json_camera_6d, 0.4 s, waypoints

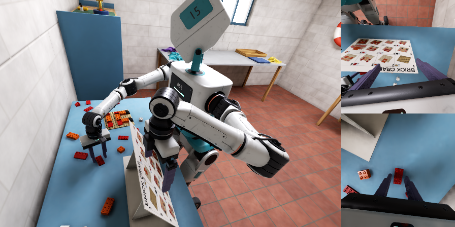R -382 236 876, -12 81 58, -79 28 -55, 46. L -46 184 535, -12 81 58, 47 56 -68, 128. Base. Camera 1533, 12 -81 -58
{"right": {"position": [-0.382, 0.236, 0.876], "rotation": [0.607, 0.519, -0.602, -0.785, 0.277, -0.553], "gripper": 0.046}, "left": {"position": [-0.046, 0.184, 0.535], "rotation": [0.876, -0.185, 0.445, 0.466, 0.561, -0.684], "gripper": 0.128}, "base": [0.000, 0.000, 0.000]}

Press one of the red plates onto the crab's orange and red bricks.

{"right": {"position": [-0.384, 0.249, 0.885], "rotation": [0.607, 0.518, -0.602, -0.785, 0.276, -0.554], "gripper": 0.006}, "left": {"position": [-0.046, 0.184, 0.535], "rotation": [0.876, -0.185, 0.445, 0.466, 0.561, -0.684], "gripper": 0.128}, "base": [0.000, 0.000, 0.000]}
